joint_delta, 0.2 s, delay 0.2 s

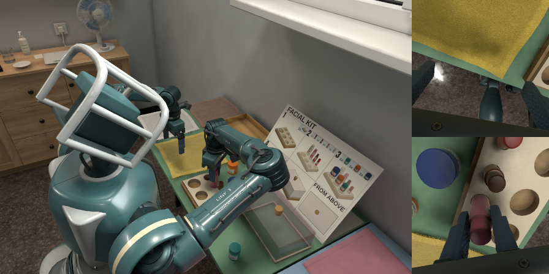R joints 108 3 -107 89 -71 75 -34, 411 60 83, 0 0 -100, -91 -42 0, 26. L joints 98 67 -85 125 99 -98 58, 360 265 126, 0 0 -100, 0 -100 0, 110. Torso joints 253. Base. Camera -69 -556 823, 47 66 -59, 82 -58 1

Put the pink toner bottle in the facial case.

R493499495500493493502497 B500500500
